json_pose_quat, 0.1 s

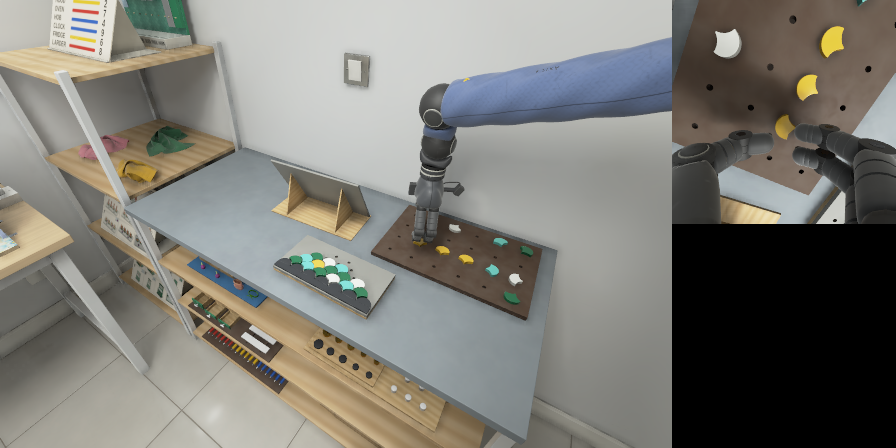R 854 -137 51, -5 0 -100, -100 2 5, 22, tips 0 -23 159, 15 21 160, -15 21 160. Camera 143 7 630, 78 10 -62, 13 -99 0
{"arm": {"position": [0.854, -0.137, 0.051], "rotation": [0.015, 0.699, -0.715, -0.018], "gripper": 0.022, "thumb": [0.000, -0.023, 0.159], "index": [0.015, 0.021, 0.160], "middle": [-0.015, 0.021, 0.160]}}

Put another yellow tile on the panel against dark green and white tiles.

{"arm": {"position": [0.854, -0.137, 0.048], "rotation": [0.015, 0.699, -0.715, -0.017], "index": [0.015, 0.022, 0.160]}}
